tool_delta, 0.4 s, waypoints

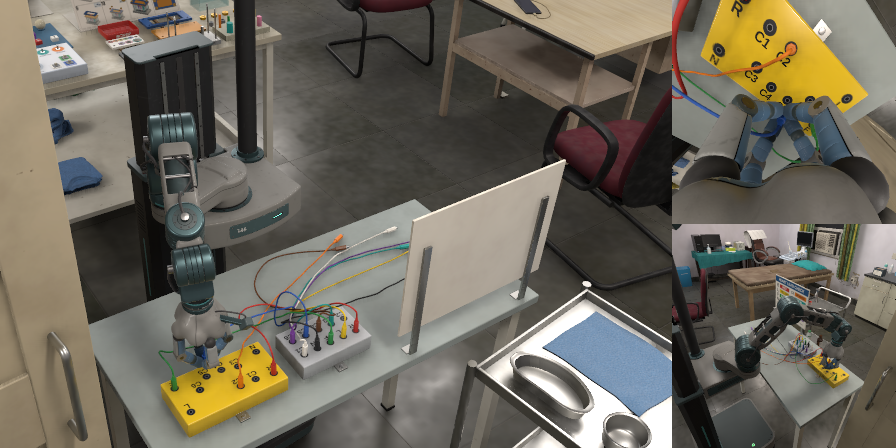R -209 1200 1138, 2 100 7, -86 5 -50, 5, tips 0 -14 156, 11 0 155, 0 11 156, -14 0 156. Base. Camera 1289, 3 60 80, 100 -5 0

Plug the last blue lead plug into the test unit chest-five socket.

R502499503498501500495t500515492i481498488m499478486r522498487 B500500500
